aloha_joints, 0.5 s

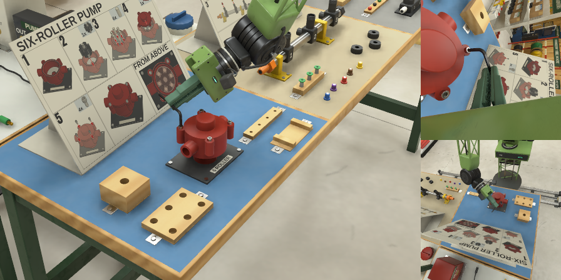R joints 8 38 118 97 56 -63, 853 92 117, 43 77 -47, 22 42 88, 4. Torso joints 586. Camera 179 902 795, 46 -66 -59, -82 -58 1
[0.135, 0.664, 2.051, 1.696, 0.970, -1.106, 0.04, 0.586]

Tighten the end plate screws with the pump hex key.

[0.109, 0.622, 2.175, 2.053, 0.879, -1.228, 0.00, 0.586]
